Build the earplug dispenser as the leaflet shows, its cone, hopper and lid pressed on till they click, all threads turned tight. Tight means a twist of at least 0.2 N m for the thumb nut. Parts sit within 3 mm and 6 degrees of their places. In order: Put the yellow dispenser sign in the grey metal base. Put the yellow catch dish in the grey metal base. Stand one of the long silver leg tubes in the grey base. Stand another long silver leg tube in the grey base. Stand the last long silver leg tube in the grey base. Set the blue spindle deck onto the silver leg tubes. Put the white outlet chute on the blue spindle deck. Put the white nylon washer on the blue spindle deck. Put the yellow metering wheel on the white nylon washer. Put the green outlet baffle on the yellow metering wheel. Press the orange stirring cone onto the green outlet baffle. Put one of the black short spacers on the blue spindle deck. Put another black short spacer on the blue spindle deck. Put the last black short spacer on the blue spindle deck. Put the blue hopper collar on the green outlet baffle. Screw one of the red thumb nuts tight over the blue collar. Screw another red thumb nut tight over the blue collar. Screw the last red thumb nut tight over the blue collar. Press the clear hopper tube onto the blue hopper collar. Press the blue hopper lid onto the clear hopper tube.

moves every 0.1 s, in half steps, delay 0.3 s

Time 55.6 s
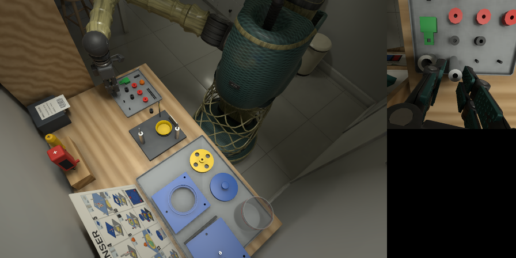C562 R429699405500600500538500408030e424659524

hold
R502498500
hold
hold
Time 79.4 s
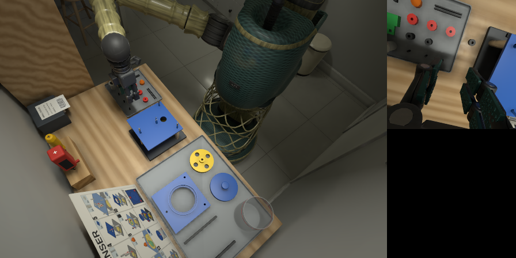C562 R450684387501600499561499421044e420649503

R432538577
R443534568
R454530555
R465526540
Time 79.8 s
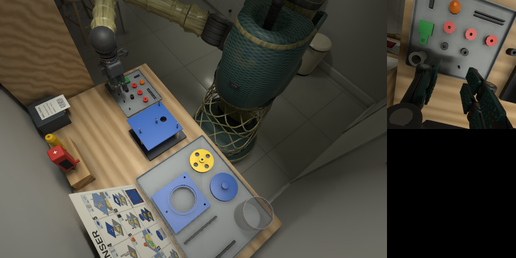C562 R434693405501600500561499420044e424659524

R476520528
R487510515
hold
hold
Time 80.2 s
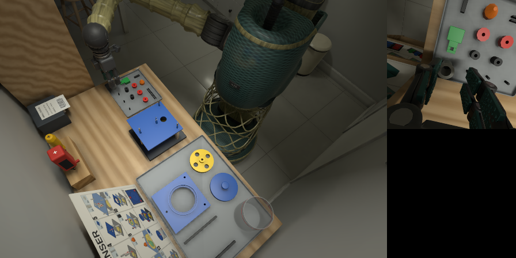C562 R426699415501600500561500420044e428664534

hold
hold
hold
hold
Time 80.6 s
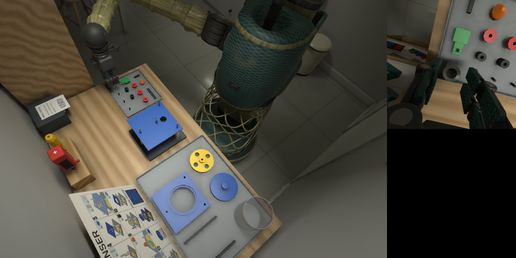C562 R425700416500600500561500420044e428665534

R502498498
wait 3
R500504498
R500512498
R502516498
R502516500
R502514500
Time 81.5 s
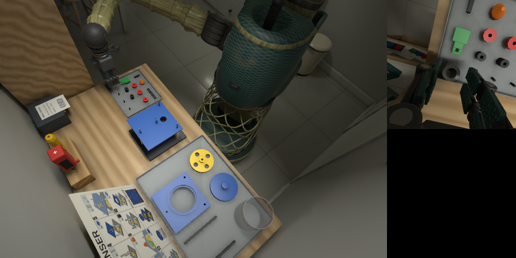C562 R425700416500600500561500420044e428665534

R500510500
R500506500
hold
hold
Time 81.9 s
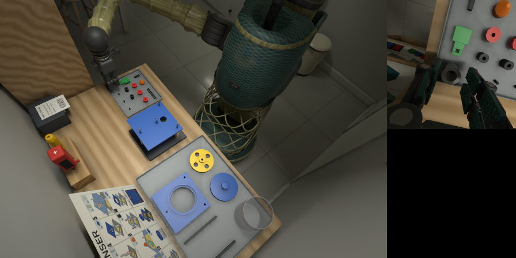C562 R425704416500600500561500420045e428666535

R502498500500500500477
hold
hold
hold
